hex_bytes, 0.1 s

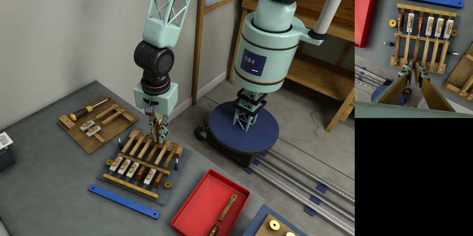R -62 709 594, 0 100 0, -93 0 38, 7. Base. Camera 785, 1 72 70, 100 -1 0

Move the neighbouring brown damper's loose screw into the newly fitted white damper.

8057FD7D4800800800FFF800800800
